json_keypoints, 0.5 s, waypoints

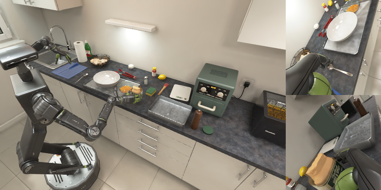R 663 -247 91, 87 45 -22, 46 -89 0, 96, tips 15 -12 123, 21 106 124, 4 106 125, -13 107 122, -28 104 102. L 314 379 238, -14 4 -99, -94 31 14, 96, tips 15 12 123, 21 -106 124, 4 -106 125, -13 -107 122, -28 -104 102. Base. Camera 63 -1079 911, 49 60 -63, 77 -63 1
{"right": {"points": [559.4, -300.5, 117.5, 636.9, -195.2, 91.5, 690.1, -298.3, 91.2], "thumb": [15.0, -12.1, 123.1], "index": [21.1, 105.7, 124.2], "middle": [4.0, 106.4, 125.3], "ring": [-12.5, 106.7, 121.6], "little": [-28.1, 104.4, 102.2]}, "left": {"points": [330.6, 373.3, 356.7, 259.6, 396.7, 246.3, 368.6, 360.5, 229.6], "thumb": [15.1, 12.0, 123.1], "index": [21.1, -105.7, 124.2], "middle": [4.0, -106.2, 125.3], "ring": [-12.5, -106.9, 121.6], "little": [-28.1, -104.4, 102.2]}, "base": [0.0, 0.0, 0.000]}

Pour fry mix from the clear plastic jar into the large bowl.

{"right": {"points": [577.7, -290.3, 114.1, 655.5, -185.2, 88.2, 708.3, -288.5, 88.0], "thumb": [14.9, -12.0, 123.1], "index": [21.1, 105.6, 124.2], "ring": [-12.6, 106.7, 121.6]}, "left": {"points": [330.3, 373.5, 356.8, 259.4, 397.0, 246.5, 368.3, 360.8, 229.7]}, "base": [0.1, -0.2, 0.000]}
